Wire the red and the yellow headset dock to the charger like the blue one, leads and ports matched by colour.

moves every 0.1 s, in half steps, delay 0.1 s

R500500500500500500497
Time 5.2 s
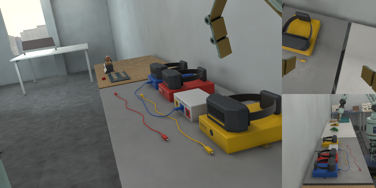C518 R556527376523596513535504407176e487340348

R498502503500496500500
R495504509497488501490
R488506516495478501500
R484508523495470501484
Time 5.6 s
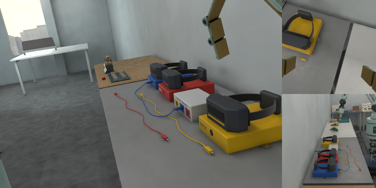C518 R555528378522597514544503410176e487340349

R482508527495464501500
R484508528495464501482
R483508529495464501500
R481508528494462503494
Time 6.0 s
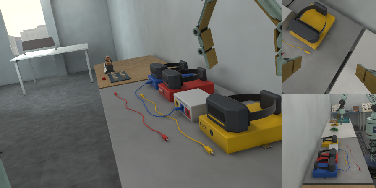C518 R551530384517597514567499425153e488342353

R481508528494462503500
R481508528495464501494
R482508527495464501500
R482508527496464502494
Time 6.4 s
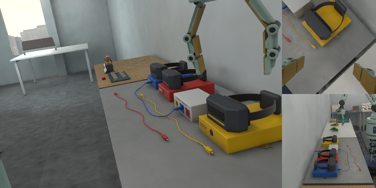C518 R547532390512598513585496448141e488343358

R482510527496464502500
R482510527496462502495
R482508527496462502500
R482508527496464502494
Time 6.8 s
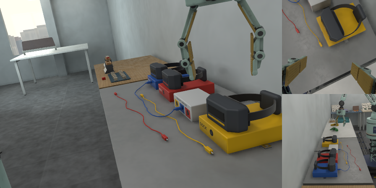C518 R543534396507599512597496474129e489345362

R484508528496464502500
R484510528496464502495
R482510527496462502500
R480510526497462501494
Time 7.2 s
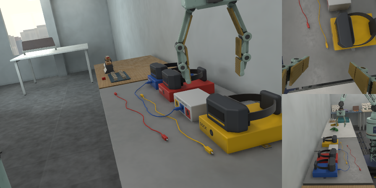C518 R540536402502600510600497503117e490347368

R483510525497464501500
R485512526496464502495
R485512526496464502500
R483512525496464502495
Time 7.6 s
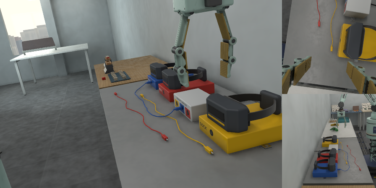C518 R536539407499600507595499531106e490350373

R481510524496462502500
R483512525496462502496
R483512525496464502500
R483512525496464502495
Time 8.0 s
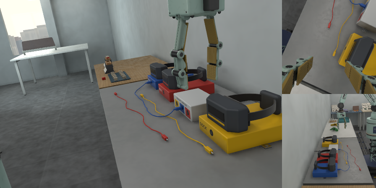C518 R532541413496600502583502556097e490352380

R483514525498464503500
R485514526498464503495
R486512524496462502500
R484512523495462504496
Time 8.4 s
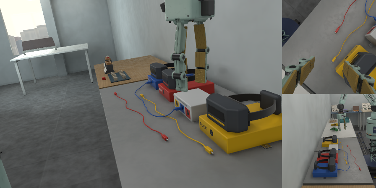C518 R529544418494600498563506577086e490355386

R484514523497464505500
R484516523498464503496
R482514522496464502500
R484514523495464504496
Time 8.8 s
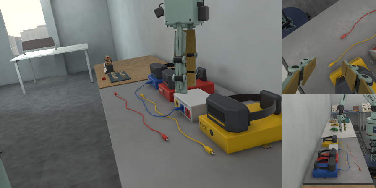C518 R525547423492599493539510592078e489359393

R486516524497464505500
R486516524497462505496
R482514522495462504500
R484516523495464504496
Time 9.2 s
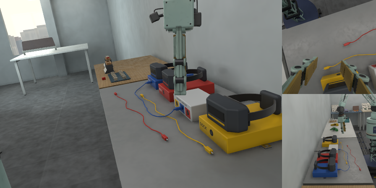C518 R522550428492599487510514598070e488363401

R484516523497464505500
R484516523497464505497
R484516523495464504500
R487518522495464504496
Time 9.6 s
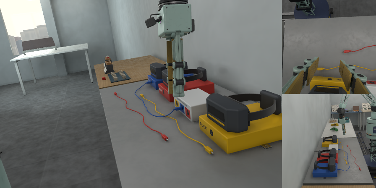C518 R519554433492598481482518597063e487367408

R485518521494464506500
R485516521496464507497
R484518523496464507500
R485518521494464506497
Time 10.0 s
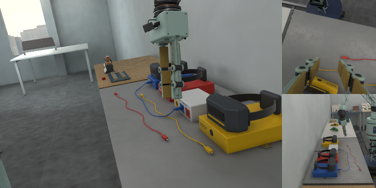C518 R516558438494597475455520587056e485372416

R487518522494464506500
R487518522494464506497
R485518521494464506500
R485520521494464506497
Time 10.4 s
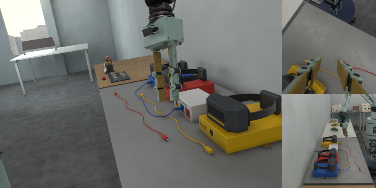C518 R513562443497595469432521570050e482378424

R485520521493464508500
R485520521493464508497
R485520521493464508500
R487520522493464508500
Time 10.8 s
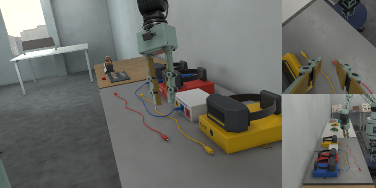C518 R509566448500593463414519548044e478384432

R487520522492464507500
R486520520492464507495
R485522521492464507500
R486520520492464507500
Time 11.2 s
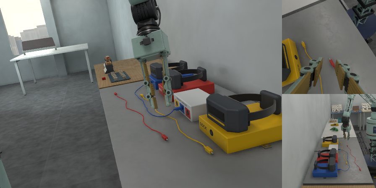C518 R507570453506590458403516521039e474390440

R485520521491464508500
R487520522491466508495
R485522521491466508500
R485522521491464508497
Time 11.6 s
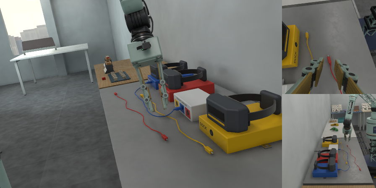C518 R503575457511588453401509493034e469397447

R485520521489464507500
R485520521489466507500
R488518521492472507500
R492512514493478505500
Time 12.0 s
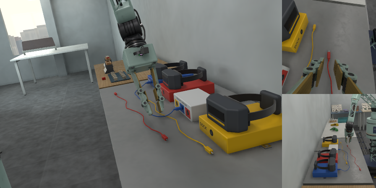C518 R501579462518584450405502469031e463403454

R496508507496486502500
R498504503
hold
hold
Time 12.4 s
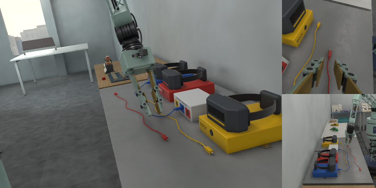C518 R500580463520584449407500463031e461405455

R501502498500500500496
R507514483
R513532466501500498492
R520546449
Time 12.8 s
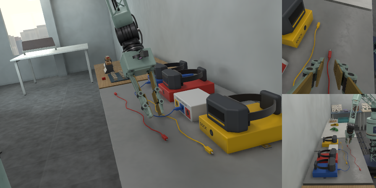C518 R501584459521584449407500463023e463406455

R521554445
R516548456
R510536476499500502500
R503518490
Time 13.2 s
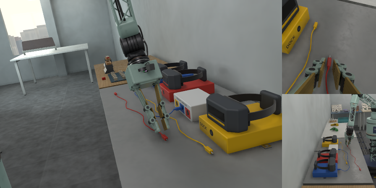C518 R505594450520584449407500463023e470412456

hold
hold
hold
hold
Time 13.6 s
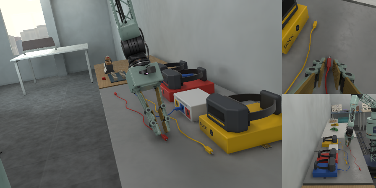C518 R505595450520584449407500463023e470413456

R501504498
R502508497
R500510496
R500510496
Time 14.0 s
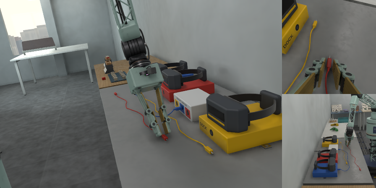C518 R505596449520584449407500463023e471414456

R502510497
R502510497
R500500500
hold
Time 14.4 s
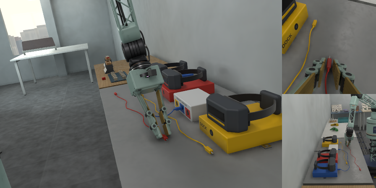C518 R505597449520584449407500463023e471415456

hold
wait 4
R499500502
R498498503500500500477
hold
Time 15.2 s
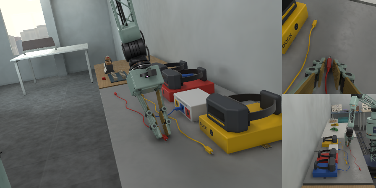C518 R505597449520584449407500463023e471415456

hold
hold
hold
hold
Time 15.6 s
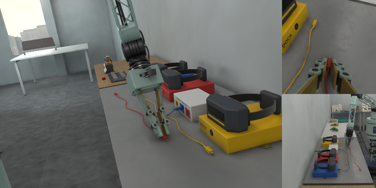C518 R505597449520584449407500463012e471415456

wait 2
R500476500501492498500
R501454503502484497500
R501448510500474496500
R505462515497466494500
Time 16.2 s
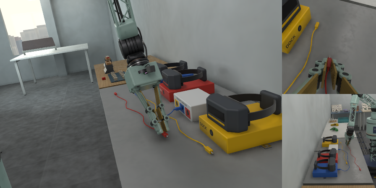C518 R505590450526584453411502455012e466407454

R504474521495464493500
R505480524497462494500
R505488524496460495500
R505492524496462495500
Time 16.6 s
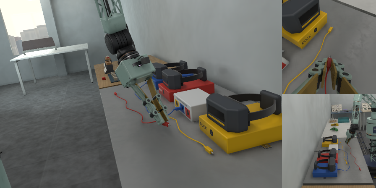C518 R506585454541582460427503432012e458403456

R504496525498462496500
R505498526497462498500
R505500526498462499500
R506502529498462499500
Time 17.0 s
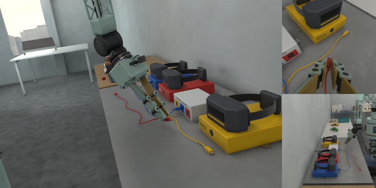C518 R508584460552580471449502414012e453402457

R504502528499462502500
R506502529499462502500
R508502530499462502500
R511504532500462504500
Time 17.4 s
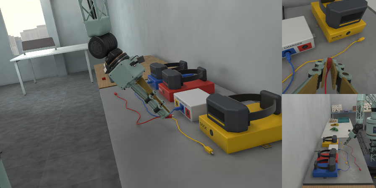C518 R509585466558580485476500403012e453401457

R516506532500462504500
R520508533501462505500
R528514535501460505500
R538520534503462506500
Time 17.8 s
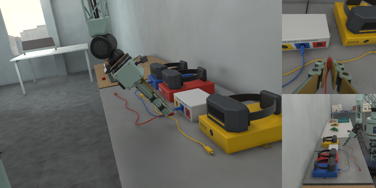C518 R513586473557582501504498400012e459401454

R539522525503474506500
R535518516504484505500
R522510506
R508504502
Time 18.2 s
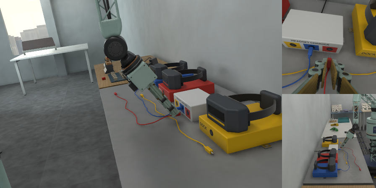C518 R520591478553584511522499402012e468403452

R500500500
hold
hold
hold
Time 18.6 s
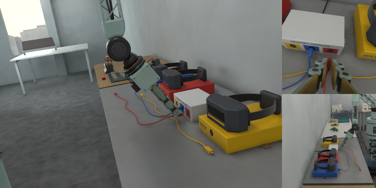C518 R521591478553584512522500402012e468403452

R508500502
R514498504
R517500503500498500500
R517500503
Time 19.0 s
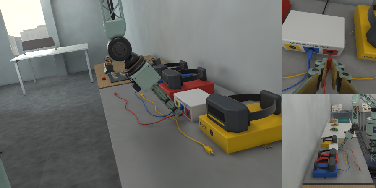C518 R523591478553584512522500402012e470404451

R516500505
R514500504
R516500505
R519500504
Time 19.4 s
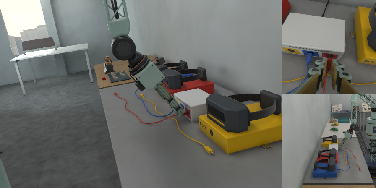C518 R525591479553584513523500403012e472404450

R519500504
R518500506
hold
hold
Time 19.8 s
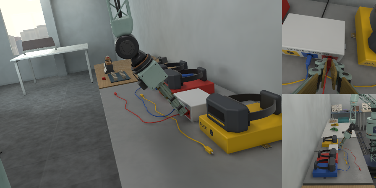C518 R527591479551585512523500403012e473403449

R504500500
R496500500
R494500499
R495498497
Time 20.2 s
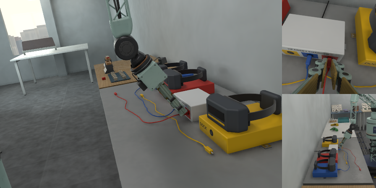C518 R527591479553584513523501403012e472404450

hold
hold
R499498497
R503498499497502501518
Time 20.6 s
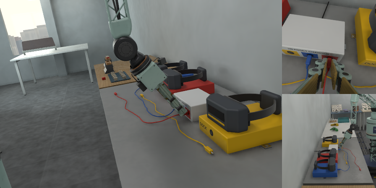C518 R527591479553583513523501403012e472404450

hold
hold
hold
hold
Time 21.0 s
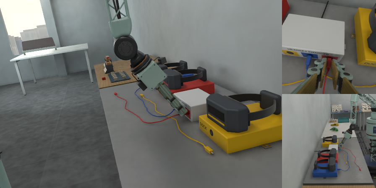C518 R527591479553584512522500403029e472404450

hold
hold
hold
R486478496496494502500
R470456496493486505500
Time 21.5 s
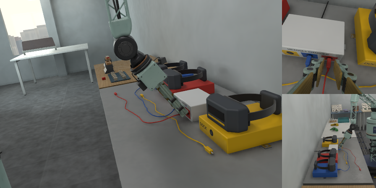C518 R527591479553584512523499403030e471402449

R456446509491478508500
R453454526487470511500
R458470545487466511500
R466488559490464513500
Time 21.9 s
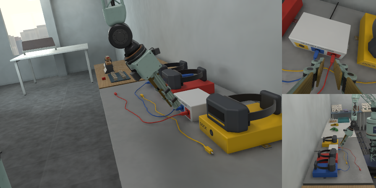C518 R517580483546588515541494409030e466391445

R474502568492464514500
R477506572495464513500
R476506574497462512500
R477506572498462511500
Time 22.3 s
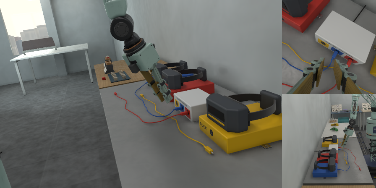C518 R511580497534592519564492424030e466392445

R477502572501462510500
R477500575503460511500
R481502577506460510500
R481502572506464510500
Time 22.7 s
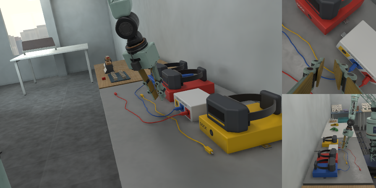C518 R506582511522594527584496445030e467395447

R486500559505472507500
R493494547506480506500
R495494541507482504500
R495496536507484504500
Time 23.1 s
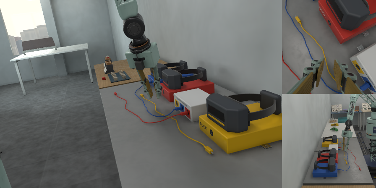C518 R503582521512594532592501462030e469397448

R494500534505484503500
R489498547508476502500
R481502561512468503500
R480504567514464504500
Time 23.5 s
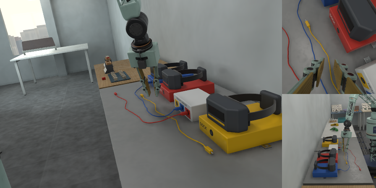C518 R500583529505593537597504477030e471401449

R481502568515464502500
R481502565518464501500
R480502567520464502500
R481502565521466500500
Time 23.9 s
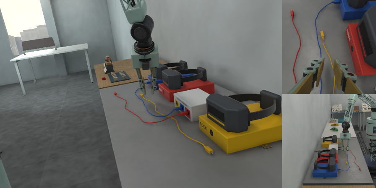C518 R495584544494589546600505505030e473408452

R481504561522468499500
R484502551520472498500
R490502538517478498500
R494502522512488500500
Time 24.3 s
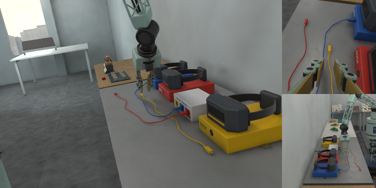C518 R491584556484583554596501528030e476416454

hold
hold
hold
R494512522500500500496
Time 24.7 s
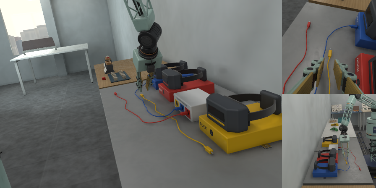C518 R491584557482581556595500531030e476417454

R488526544500500500490
R483542557500498500500
R484542560
R488540544
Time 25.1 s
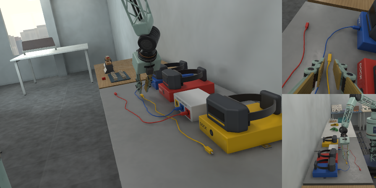C518 R489591567481581555595501532020e474427460

R493532524
R499516509
R501508503
hold
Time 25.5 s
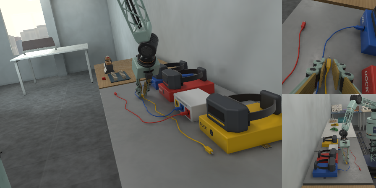C518 R487597572481581556595500532020e473433462

hold
R500500500
R500500500500500500480
hold
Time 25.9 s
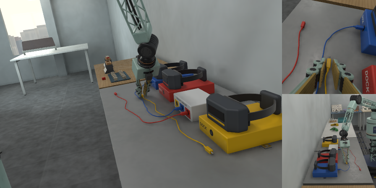C518 R487597572481581556595500532020e473433462

hold
hold
hold
hold
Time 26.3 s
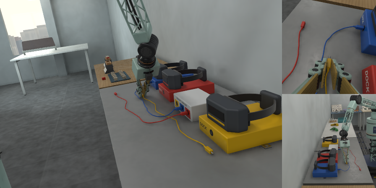C518 R487597572481581556595500532012e473433462

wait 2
R501474498498506499500
R501448494496514500500
R504440477490524501500
R508454466487532502500
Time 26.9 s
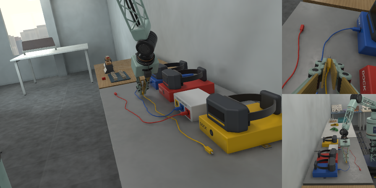C518 R488589571485581556597501525012e470423460

R510472455485534503500
R511486446485536503500
R513500443485536503500
R514502441486536501500
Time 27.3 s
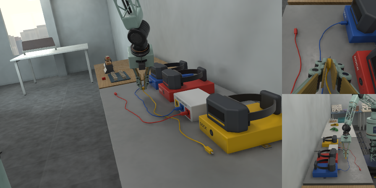C518 R490584561497586551600505498012e466412457

R513504438484538500500
R512506435487538499500
R512506435488538497500
R512506435490538497500
